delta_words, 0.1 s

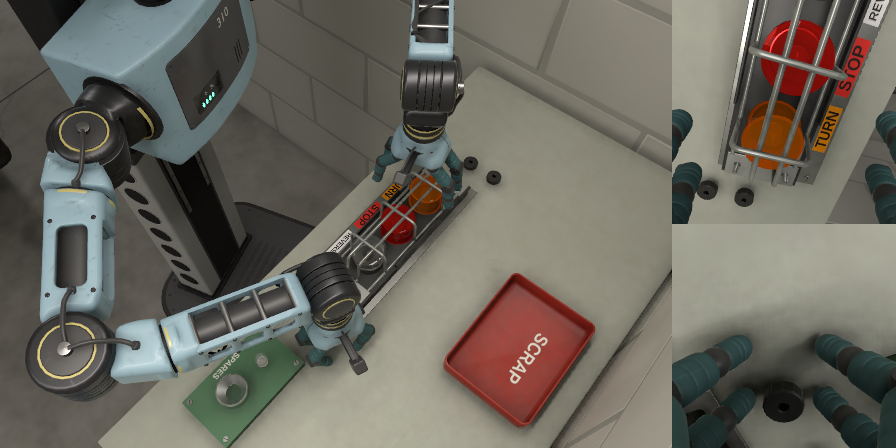R -46 911 305, 0 100 0, -89 0 -46, 36, tips 19 -26 131, 19 26 131, -19 26 131, -19 -26 131. L 90 803 539, 0 100 1, -90 0 45, 107, tips 19 62 131, 19 -62 131, -19 -61 131, -19 61 131. Base. Camera 927, -5 87 50, 100 5 0

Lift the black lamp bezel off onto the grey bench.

R right 0 open 1t500500500i500500500m500500500r500499500 L left 26 down 7 near 32 tipnear 1 cw 13 open 1t500500500i500500500m500500500r500500500 B500500500
